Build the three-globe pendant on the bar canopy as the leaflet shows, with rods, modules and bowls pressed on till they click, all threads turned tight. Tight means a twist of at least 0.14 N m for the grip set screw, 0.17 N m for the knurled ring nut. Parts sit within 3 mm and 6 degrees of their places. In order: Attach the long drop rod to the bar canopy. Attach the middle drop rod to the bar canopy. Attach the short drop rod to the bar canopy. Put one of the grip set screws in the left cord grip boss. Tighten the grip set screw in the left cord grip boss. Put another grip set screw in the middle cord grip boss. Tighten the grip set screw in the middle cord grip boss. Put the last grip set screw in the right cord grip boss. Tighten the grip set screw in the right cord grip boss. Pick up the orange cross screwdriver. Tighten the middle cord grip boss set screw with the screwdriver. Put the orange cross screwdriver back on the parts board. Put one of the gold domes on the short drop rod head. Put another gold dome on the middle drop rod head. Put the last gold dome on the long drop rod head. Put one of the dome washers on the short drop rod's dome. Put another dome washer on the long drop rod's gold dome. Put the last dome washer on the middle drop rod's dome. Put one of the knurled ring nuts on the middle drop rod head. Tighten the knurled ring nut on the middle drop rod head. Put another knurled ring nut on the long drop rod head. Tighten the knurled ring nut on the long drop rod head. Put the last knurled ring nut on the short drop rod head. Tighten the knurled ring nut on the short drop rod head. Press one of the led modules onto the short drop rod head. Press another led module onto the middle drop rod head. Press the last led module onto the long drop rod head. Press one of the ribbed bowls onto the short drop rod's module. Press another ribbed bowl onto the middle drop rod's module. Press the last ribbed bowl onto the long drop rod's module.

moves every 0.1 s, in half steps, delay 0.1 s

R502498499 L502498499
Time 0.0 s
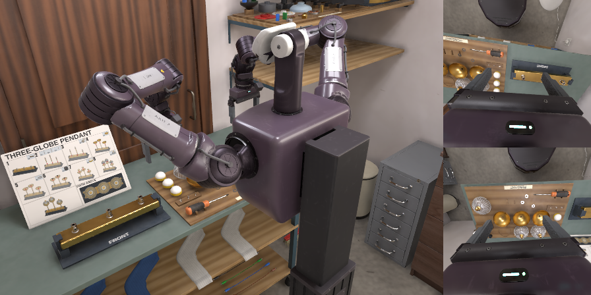C529 R516650574500600500423500437110e591570566 L448650509500600500422500437110e436570435

R502494499 L502494499
R503482498e496482501 L501482497e501482504
R502464496e496466501 L502464496e499464503
R501452497e496456501 L503452498e501456504
R502450496e494456499 L503448498e501456504
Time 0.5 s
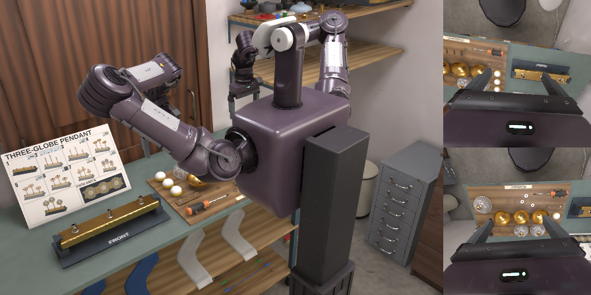C529 R516645574500600500423500437110e591566566 L448644509500600500422500437110e436566434

R502454499e494458499 L501454497e501458504
R502460499e494460502 L501460497e501460504
R502460499e496460501 L502460499e499460506
R501462497e495462503 L502462499e499460506
R501474497e494466506 L502474499e497466507
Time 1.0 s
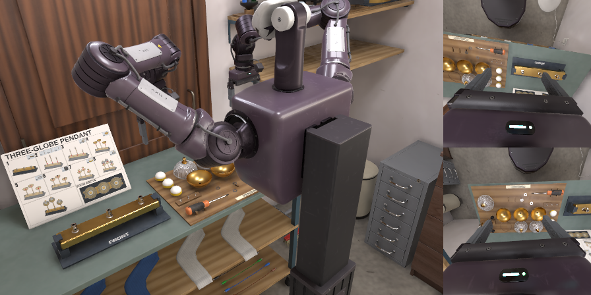C529 R516631574500600500423500437110e591552566 L448631509500600500422500437110e436552434

R503488498
hold
R502500499
hold
hold
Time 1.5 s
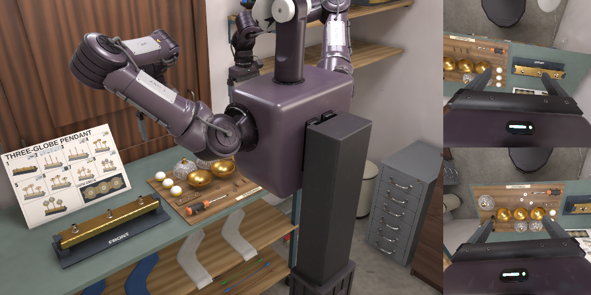C529 R516630574500600500423500437110e591550566 L448630509500600500422500437110e436550435

hold
R509500506500504500500
R524506525502512499500
R544514550502520499500e522504500
R567522566501530497500e531504496
R584528574499536496500e538508496 L503498498
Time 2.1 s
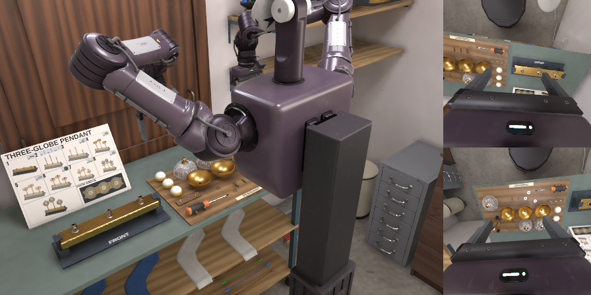C529 R521632580501600500417501444110e594551566 L447630509500600500422500437110e436550435

R596534571499536496500e540512495
R597536561498536494500e538514496
R590534546498532494500e532514498
R573528531499524496500e525512498
R547518517499516496500e513508498
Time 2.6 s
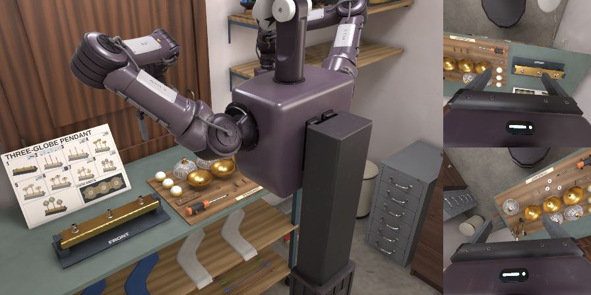C529 R546642599505600497404504474110e606555565 L448630509500600500422500437110e436550435

R522508505501508497500e500502500
hold
hold
hold
hold
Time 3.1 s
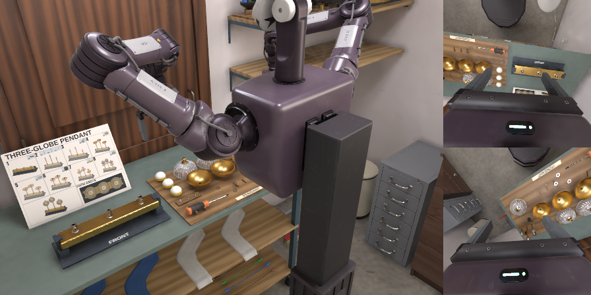C529 R552644601507600497402506482110e609556564 L448630509500600500422500437110e436550435

hold
hold
R501496494
hold
hold
L500500500500504500460
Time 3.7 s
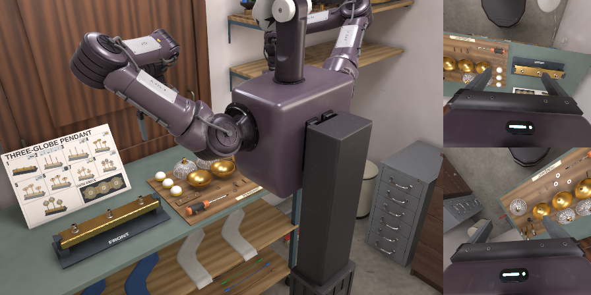C529 R552644601507600497402506481110e609556564 L448630509500600500422500437110e436550435

L494512509500520500460
L488526518500538500460
L483538528500554500500
L477542534500564500460e499502542
L480536528503556501460e502500537
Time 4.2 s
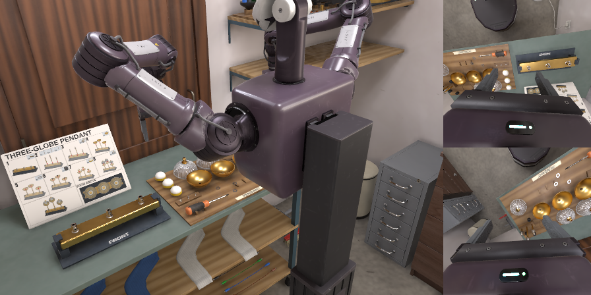C529 R552644601507600497402506481110e609556564 L444636514500600499406500466075e435550440

R502498496 L488526518503540501466
L494512506501522502500
L499502498
hold
hold
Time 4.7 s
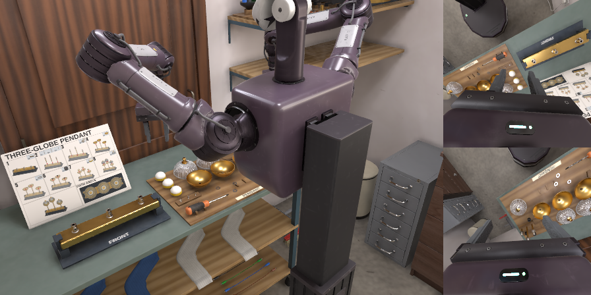C529 R552644601507600497402506481110e609556564 L442641518500600500400500492040e436550445

hold
hold
hold
hold
L501498494
L500498493
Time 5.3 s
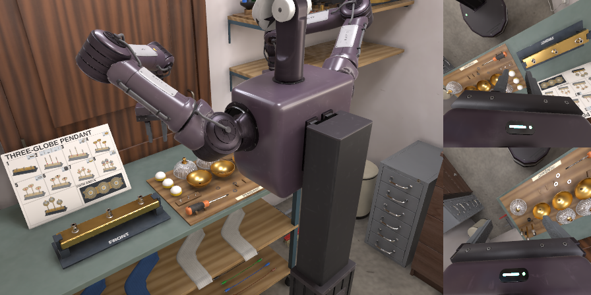C529 R552644601507600497402506481110e609556564 L442641518500600500400500491036e435550445

L501498494
hold
hold
B500499499
B502495493
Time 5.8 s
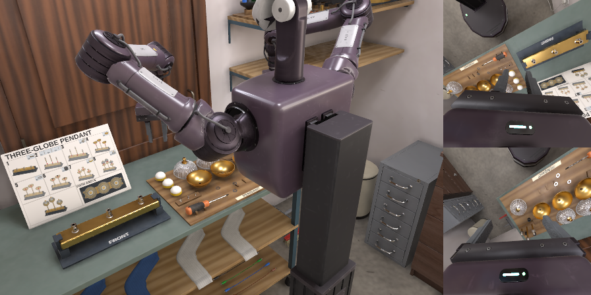C529 R552644601507600497402506482110e610556564 L442641518500600500400500491036e436550445

B506486481
B511476467
B514466455
B517459444
B519452436
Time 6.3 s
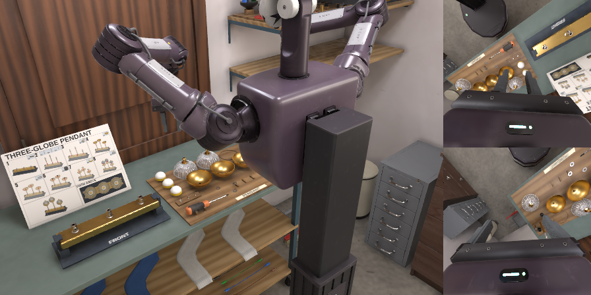C529 R574644610507600496400506493110e624556567 L455641541500600500400500503036e440550465

L505498497500500500500 B520448431
B520446428
B520447428
B520449431
L499498496 B519453436
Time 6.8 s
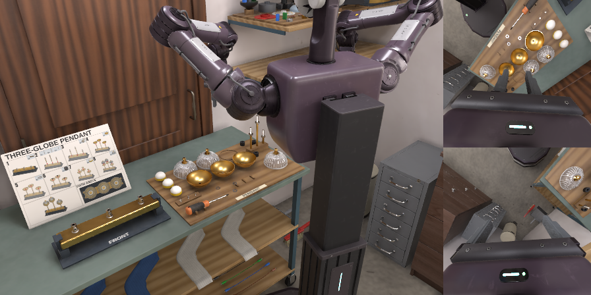C529 R632644624505600495402506520110e667556568 L498641589500600500405500530036e461551518

B516458443
B514465453
B511475465
B507485478
B502494492
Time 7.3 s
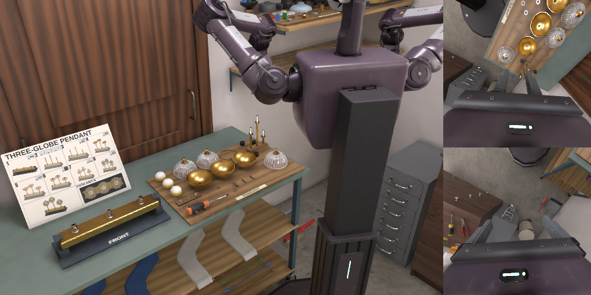C529 R673645624503600494408505538110e698556562 L535641614499600500412500547036e487551554

hold
hold
hold
hold
hold
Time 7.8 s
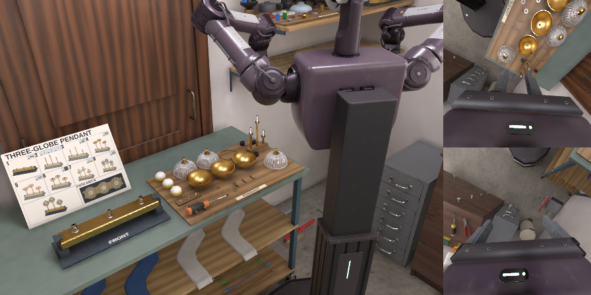C529 R672644623504600494408506538110e700555561 L534641614500600500412500547036e489551557

hold
hold
hold
hold
L499518517500528500500e509512525
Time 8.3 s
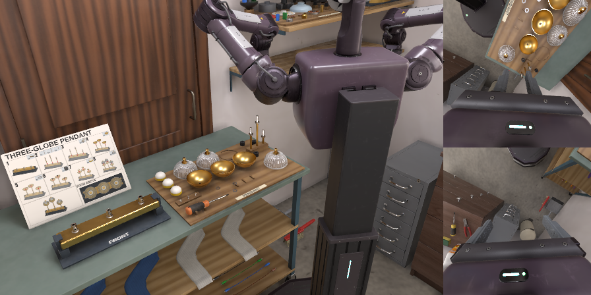C529 R673644623504600494408506538110e700556561 L535641614500600500412500547036e489550557

L504538538500558500500e515528548
L506554553500576500500e517540558
L506560561500588500500e522546562
L504562562502592499500e525548560
L503560560502594499500e530548557
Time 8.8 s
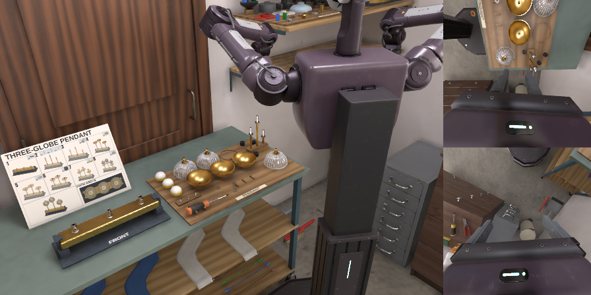C529 R673644624504600494408506538110e700556561 L536654628500600499458501591036e493558569

L503560560502594499500e533552555
L504560562502594499500e537556552
L505560559503590501500e541554548
L504556554503582501500e542552542
L503540541502564499500e535544532
